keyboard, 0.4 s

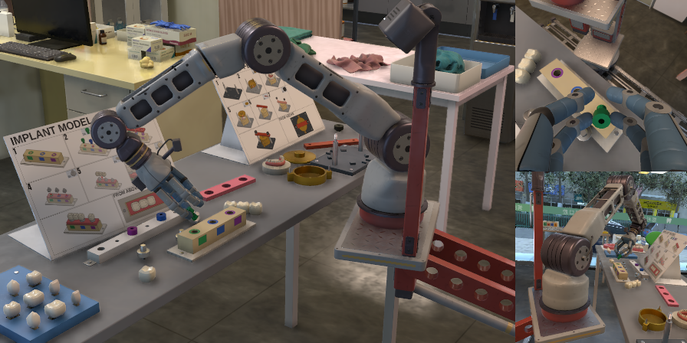R -148 715 1583, 69 73 5, 12 -5 -99, 13, tips 18 -15 146, 18 14 146, -18 18 148, -18 -18 148. Base. Camera 826, 0 37 93, 100 0 0

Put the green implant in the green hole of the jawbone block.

> d5 f5 w8 k19 q23 j14 middle 0 -2 -1 ring 0 3 -1
